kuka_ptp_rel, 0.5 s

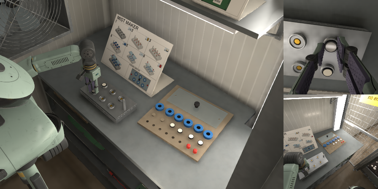R joints -89 103 71 116 69 100 141, 582 190 69, 0 0 -100, -12 99 0, 25. Torso joints 574. Camera 33 -721 1074, 49 50 -71, 71 -70 0

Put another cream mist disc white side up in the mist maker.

PTP_REL {A1 0.05, A2 0.69, A3 -1.07, A4 -0.57, A5 -1.01, A6 0.73, A7 0.03}
GRIP(34.0)
